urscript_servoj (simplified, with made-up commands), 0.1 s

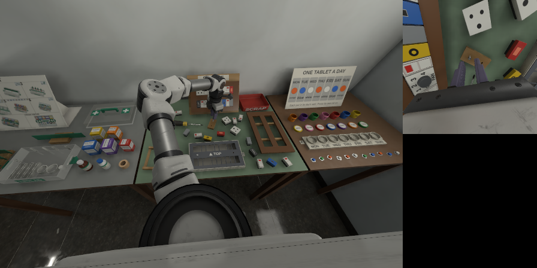R joints -23 100 113 77 74 71 22, 829 -126 61, -1 1 -100, -95 -32 1, 22. Torso joints 666. Base. Head -4 53. Camera 244 -6 650, 61 -5 -79, -8 -100 0
servoj([-0.4019, 1.7457, 1.9695, 1.3423, 1.2941, 1.2429, 0.3859])
rq_move(204)
set_torso([0.666])
set_base([0.000, 0.000, 0.0000])
set_head([-0.0762, 0.9168])

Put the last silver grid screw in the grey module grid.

servoj([-0.4030, 1.7453, 1.9712, 1.3464, 1.2989, 1.2366, 0.3791])
set_base([0.000, 0.000, -0.0002])
set_head([-0.0786, 0.9168])
